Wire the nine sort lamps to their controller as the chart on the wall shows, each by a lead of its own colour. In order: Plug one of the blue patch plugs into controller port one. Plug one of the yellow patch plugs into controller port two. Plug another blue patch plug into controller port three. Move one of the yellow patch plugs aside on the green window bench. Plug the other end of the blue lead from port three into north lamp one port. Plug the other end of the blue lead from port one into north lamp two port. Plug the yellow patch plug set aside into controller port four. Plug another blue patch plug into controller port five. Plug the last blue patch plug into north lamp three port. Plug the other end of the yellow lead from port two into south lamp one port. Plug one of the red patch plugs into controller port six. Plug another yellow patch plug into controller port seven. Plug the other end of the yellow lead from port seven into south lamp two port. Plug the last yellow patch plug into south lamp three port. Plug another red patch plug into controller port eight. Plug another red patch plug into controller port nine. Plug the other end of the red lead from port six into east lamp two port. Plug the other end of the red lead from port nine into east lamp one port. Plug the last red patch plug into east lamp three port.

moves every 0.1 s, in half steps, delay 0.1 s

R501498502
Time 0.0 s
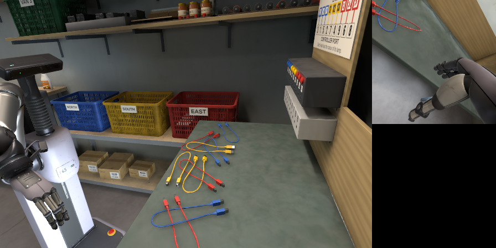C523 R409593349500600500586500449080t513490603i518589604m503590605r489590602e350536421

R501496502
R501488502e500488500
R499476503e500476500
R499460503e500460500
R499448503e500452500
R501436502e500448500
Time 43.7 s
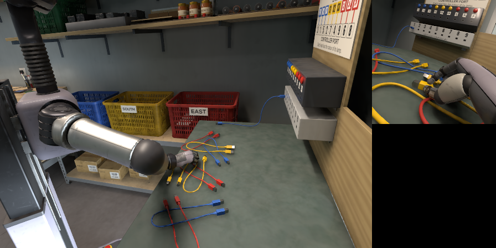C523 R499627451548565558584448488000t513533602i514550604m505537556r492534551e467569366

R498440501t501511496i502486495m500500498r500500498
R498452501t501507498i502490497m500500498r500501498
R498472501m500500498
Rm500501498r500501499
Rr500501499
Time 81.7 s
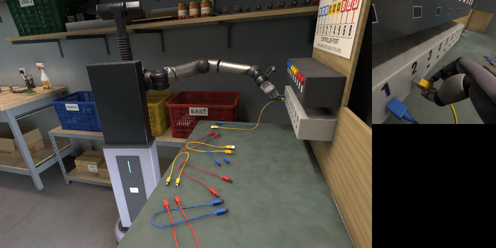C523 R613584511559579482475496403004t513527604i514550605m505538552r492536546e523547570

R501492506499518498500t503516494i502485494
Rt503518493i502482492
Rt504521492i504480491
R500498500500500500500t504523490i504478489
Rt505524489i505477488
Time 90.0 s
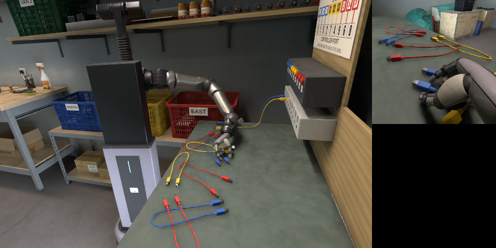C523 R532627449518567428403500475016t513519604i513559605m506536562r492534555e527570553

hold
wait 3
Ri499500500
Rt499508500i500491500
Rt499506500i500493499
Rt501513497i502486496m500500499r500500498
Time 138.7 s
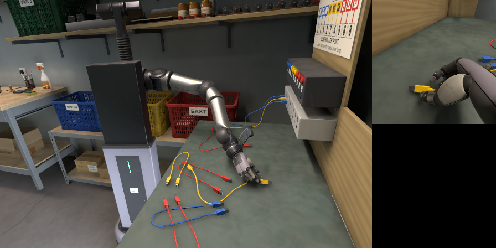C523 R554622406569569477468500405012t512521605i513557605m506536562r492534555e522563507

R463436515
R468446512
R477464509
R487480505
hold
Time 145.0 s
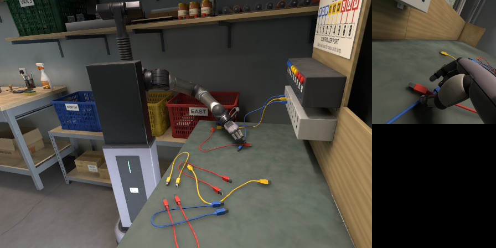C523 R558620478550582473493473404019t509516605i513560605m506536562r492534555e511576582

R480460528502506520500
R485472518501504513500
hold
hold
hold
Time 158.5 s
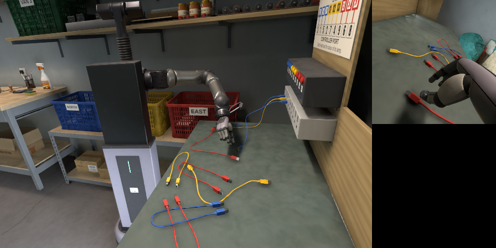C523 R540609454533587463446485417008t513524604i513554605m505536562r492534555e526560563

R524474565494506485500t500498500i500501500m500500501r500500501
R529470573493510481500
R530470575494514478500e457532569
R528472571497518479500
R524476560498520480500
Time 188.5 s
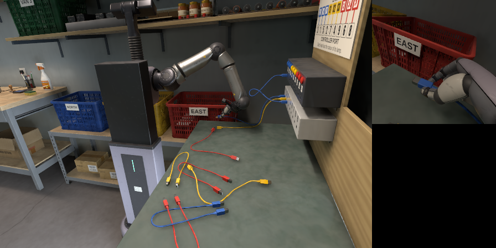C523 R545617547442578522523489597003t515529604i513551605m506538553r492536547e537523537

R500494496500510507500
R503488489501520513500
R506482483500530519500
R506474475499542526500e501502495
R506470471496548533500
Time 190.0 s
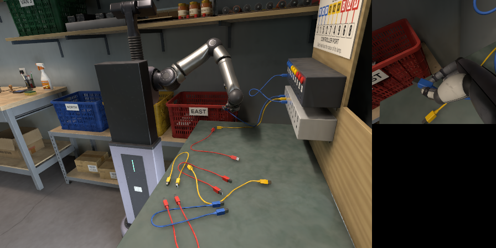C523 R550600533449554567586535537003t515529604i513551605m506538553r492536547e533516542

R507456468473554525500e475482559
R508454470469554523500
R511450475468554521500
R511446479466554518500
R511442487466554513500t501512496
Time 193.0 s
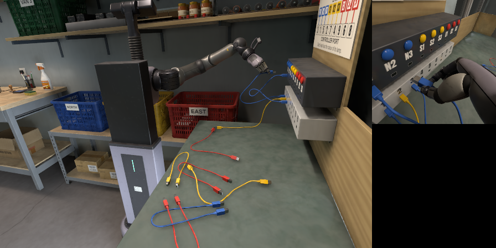C523 R600551513565576498492504400002t517530604i513551605m506538553r492536547e521548583

R536528495
R523520496t499516494i503482493r500501499
R512510497t497507498i502490497
hold
hold
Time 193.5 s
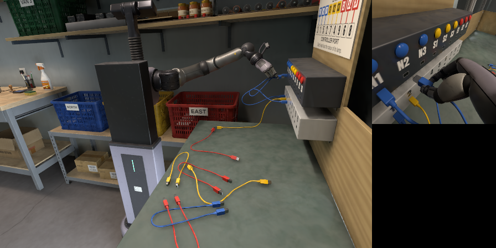C523 R607556512566576498492504400002t517530604i513551605m506538553r492536547e524549581

hold
hold
hold
Ri501490497
R496498500
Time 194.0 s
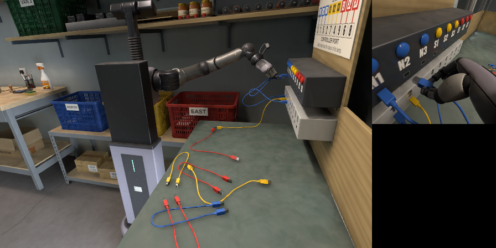C523 R607557512566575498492504400003t515529605i513551605m506538553r492537546e524549581

hold
hold
R497498499
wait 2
R505498497498498504500
R514498496494496506500
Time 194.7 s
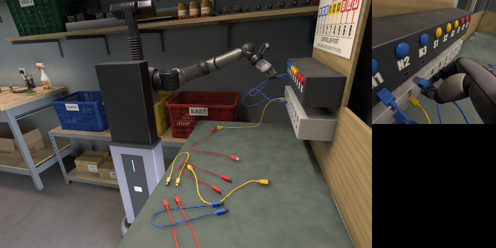C523 R607557512566576498492504400003t515529605i513552605m506538553r492537546e524549581

R520496495491496508500
R521496497491494508500t500507498
R517496497
R511498496
R506498494
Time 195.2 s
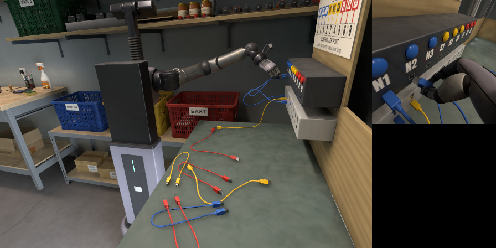C523 R611557511562579496495499400003t516528605i513551605m506538553r492537546e527549578

R501498495
R499498494
hold
R500498496i501491497
R501498497500502500500
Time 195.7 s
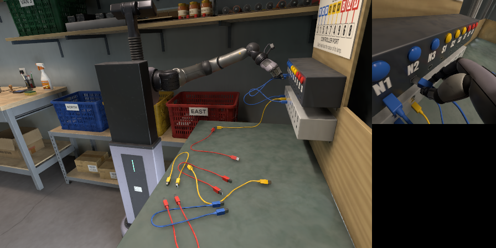C523 R612557510562579496496499400004t516528605i513551605m506538553r492537546e527549577

R502498503500512500500t500508497i501492497
R501498509500524500500t500509497
R504498514500534500500e514524485
R504498514500538500500t501512496i502489496e519526477
R503498510500530500500i502488496e517518478
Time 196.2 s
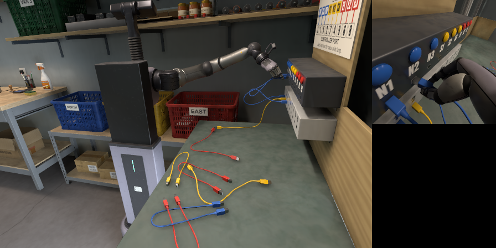C523 R613557511560579488482499402004t515528604i513551605m506538553r492537546e529552575

R503500505500518500500t501514495i502486495e512508486
R503498501t501516494i503484494
Rt501519493i503481492
Rt502521492i504479491
Rt503523490i505476489
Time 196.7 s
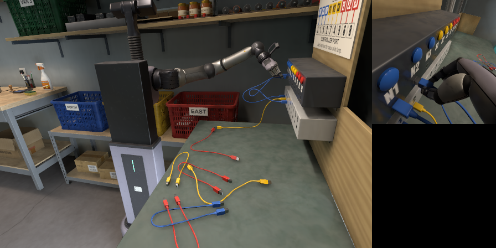C523 R613556512559579481471499404003t515529604i513551605m506538553r492537546e531553573

Rt503526488i506474487
hold
Ri505474487
hold
Rt504533481i508467480r500500501
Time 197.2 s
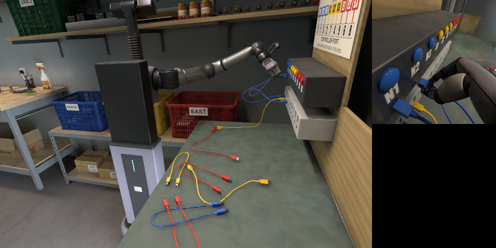C523 R613556512559579481471499404002t515529604i513551605m506538553r492537546e531553573

Rt504535480i508466479
Rt504535479i508465478
hold
R501500497
hold
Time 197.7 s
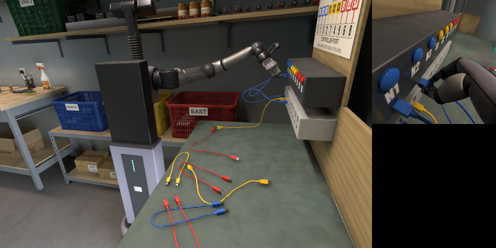C523 R613557512559579481471499404001t516530604i513551605m506538553r492537547e531553573

R503500498
R507502496
R510502494t504533481i508465479
R510502494
R510502494
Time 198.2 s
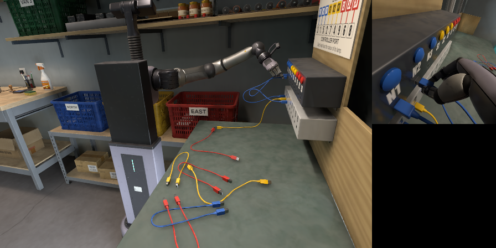C523 R614557511559579481471498404001t515530604i513551605m506538553r492537547e532553572

R507500496t505532482i508466480
hold
Rt505531483i508467481
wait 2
R506500499t505532482i508466479
R508500498t505534480i508465477
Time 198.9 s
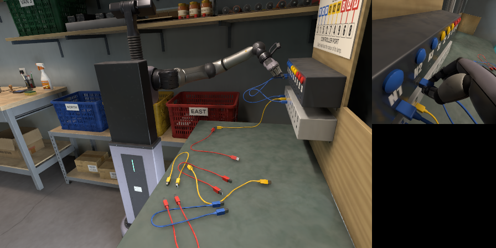C523 R615557511559579481471498404001t515530604i513551605m506538553r492537547e532552571

R512502497i509464477
R517502497t506534480
R521504497
R525504495
R526506494
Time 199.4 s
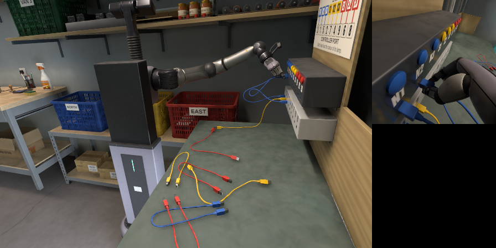C523 R616556511559579481471499404001t514531604i513551605m506538553r492537547e533552570

R525506495
Rt505535479i508464477
hold
hold
hold
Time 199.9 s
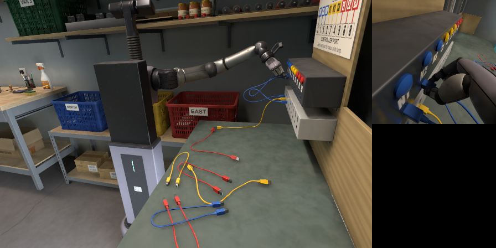C523 R617556511558579481470499404001t510531603i513552605m506538553r492537547e534551568

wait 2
R514506496t504519492i504479492
R511506498t501500500i500499500
R506504499t500499500i500501500
R502502499t501497500i500502500
R489496502t500497500i500503500
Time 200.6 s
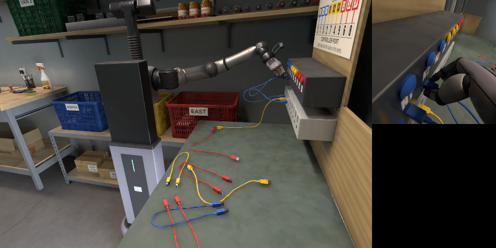C523 R619557510558579481471499404004t510529604i513554606m506538553r492537547e534551569

R477488504t500497500i500503500
R461480509
R446472515t501497500i500499499m500499502r500499502e476504535
R424464524t501497501m500499505r500499504
R400462531t502497501i500499500r500498505
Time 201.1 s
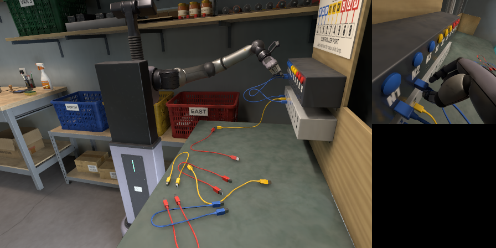C523 R610553513559579482472499404009t510525604i513556605m506537554r492536549e529551575

R381466538m500500504r500498505
R368472541t502499500r500499504e423514574
R365480543498500501500m500500502r500499503
R364490541
R373506536496498500500m499500502e409542554
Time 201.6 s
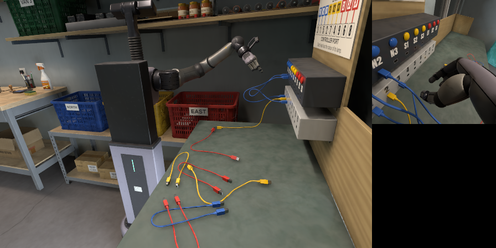C523 R584548521559578481472498404010t513523604i513556605m506537559r492534555e512554591

R384526527493498500500e413560542
R405558512488496500500m500500502
R429588498487496501500m500500502
R456612484487494501500e432596503
R479626476487494501500m500500502e444596491
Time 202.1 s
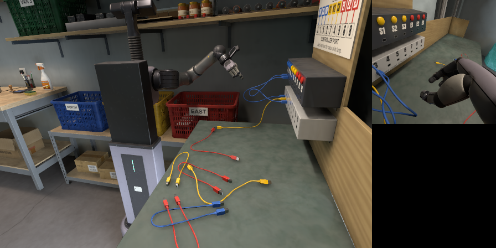C523 R566560524560576478475491403010t513523604i513556606m505536561r492534555e495570597

R498632469487494501500e457596479
R515634466487494501500e468590473
R525632464487492501500e479584464
R534632463485492502500e487578459
R540630465486490504500e492574456
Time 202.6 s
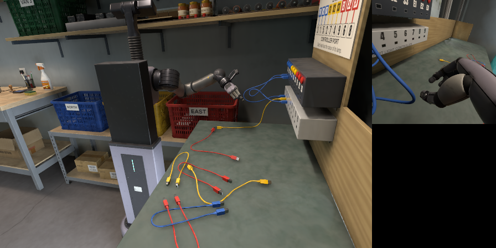C523 R569589517561574473481481404010t513523604i513556606m505536562r492534555e488589591

R540628465486490504500e496570451
R537618469489490504500e499562452
R532604472490492503500e500552456
R524578479492494502500e502538464
R517554485
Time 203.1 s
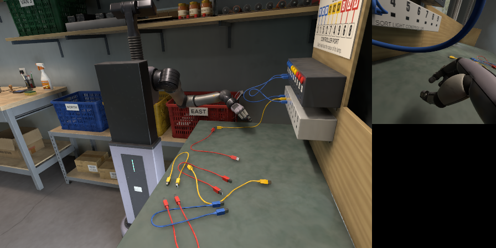C523 R577613510561574470487472405010t513523604i513556606m505536562r492534555e488601581

R508528493
R502512499498498501500
hold
R497498499
hold
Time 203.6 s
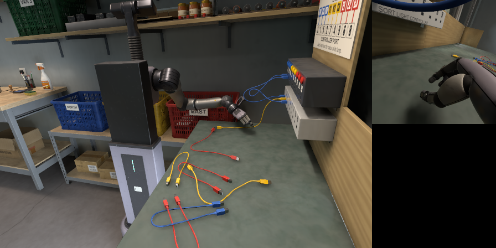C523 R578617509561574470489471405010t513523604i513556606m505536562r492534555e488603580

hold
B498500500
B491500500
B481500500
B471500500
B461500500
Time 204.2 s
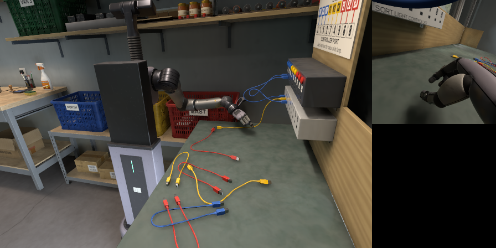C523 R577617505561574470489470405010t513523604i513556606m505536562r492534555e486603573

B453500500
B445500500
B439501500
B434501500
B431500499
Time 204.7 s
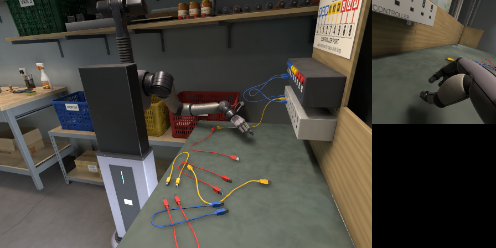C523 R568617478561574470489471405010t513523604i513556606m505536562r492534555e476603546

B429500499
R500500500 B429500500
B430500500
B432500500
B436501500
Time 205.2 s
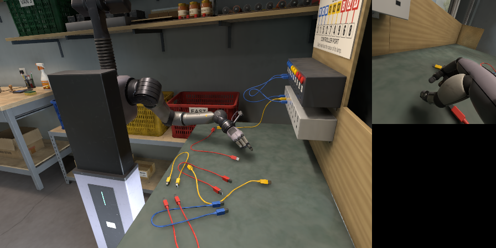C523 R557617443561574470488471405010t513523604i513556606m505536562r492534555e465603511

B442501500
B449500500
B456500500
B465500500
B475500500
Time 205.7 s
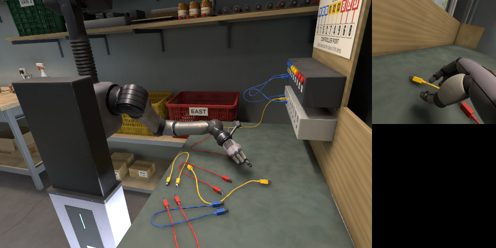C523 R548617417561574470488471405010t513523604i513556606m505536562r492534555e457603486

B485500500
hold
hold
hold
hold
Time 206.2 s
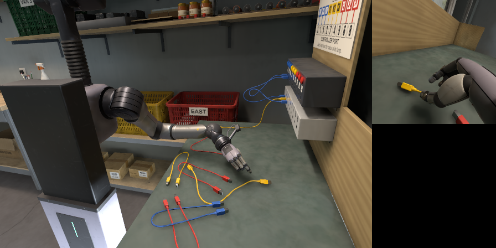C523 R546617412561574470489471405010t513523604i513556606m505536562r492534555e456603483

hold
hold
hold
R503502498500498500500t500498500i500502500
R511508491500496500500t500496500i500503500
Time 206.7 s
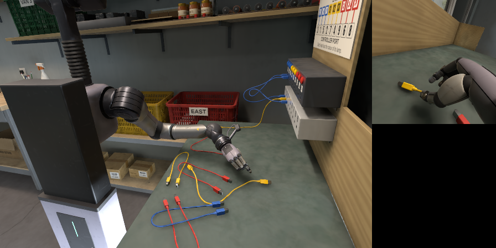C523 R547617412561574470489471405011t513523604i513556606m505536562r492534555e456603483

R522518482500494500500
R534528475499490498500
R540534474499490498500e527520468
R539536475499490498500e526520466
R530534480e521516469
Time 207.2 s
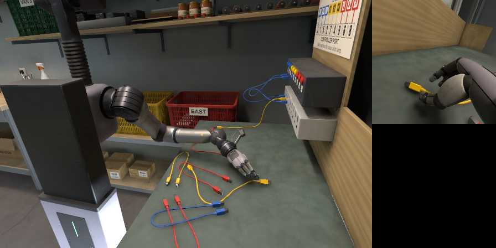C523 R553623407563573473494470405016t512519604i513559606m505536563r492534555e461606478

R524528486500496500500e516512476
R514520492
R509514495
hold
R502508499
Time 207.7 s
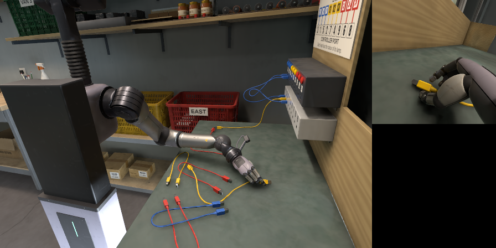C523 R557627406563573474496470405014t515521604i513559606m505536563r492534555e463607475

Rt497498501
Rt496497501
hold
Rt495495501
Rt497505501i501491500
R500508500t497500500i500496499
Rt498510498i501487497m500500498r500500499
R499508498t499521493i503479492m500500497r500500498
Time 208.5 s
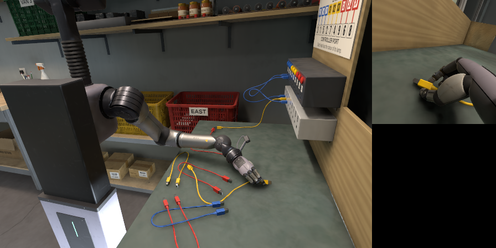C523 R557627406563573475496470405006t516526604i513552605m505536562r492534555e463607475

R499504498t500526489i505474488
R499500498m500500497r500500497
R499484498m500500497
R497460499r500500498
R498440501t499519492i504479491m500500497r500500498e510486513
